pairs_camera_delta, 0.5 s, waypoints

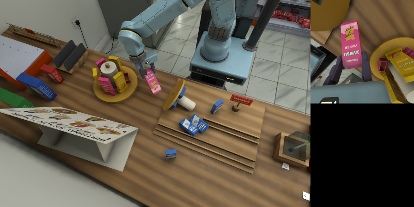R -50 -126 800, 20 65 73, -87 46 -18, 43. Base. Camera 1604, -7 -48 -87

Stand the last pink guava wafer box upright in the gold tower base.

position x=-17 y=-21 z=-18 rotation rx=+14.1 ry=-23.6 rz=-17.1 grip=-9 | base forward=+0 left=+0 turn_left=+0.0
